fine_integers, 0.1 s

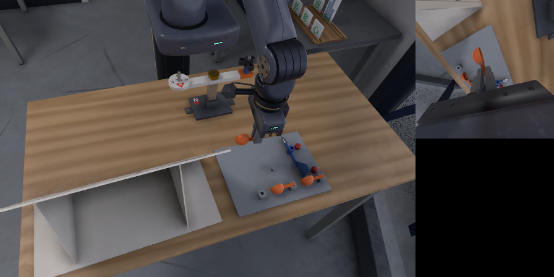R 591 40 129, 2 2 -100, -99 17 -1, 7. Base. Camera 909 -227 665, -53 23 -82, 31 95 7
59112,4044,12926,-20135,23803,11,685,0,0,0

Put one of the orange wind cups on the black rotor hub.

54157,4821,14854,-19353,24571,133,43,9,3,-1
